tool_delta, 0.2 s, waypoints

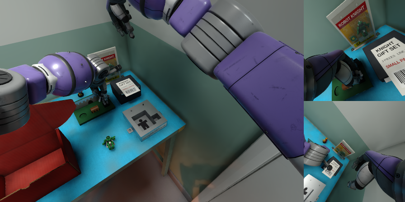R -83 203 506, 32 95 2, -55 17 82, 43, tips 15 18 125, 24 76 126, 7 75 126, -10 40 66. L -230 498 495, 9 99 -12, 64 -15 -75, 16, tips 16 -28 124, 24 -57 126, 6 -60 125, -10 -43 56. Base. Head -8 47. Camera 556, 0 73 68, 100 0 0

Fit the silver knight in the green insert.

R500500500500500500501t501500500i500500500m500500500r500500500 L500500503500500500485t502488497i498507497m500505498r500500500 B500500500
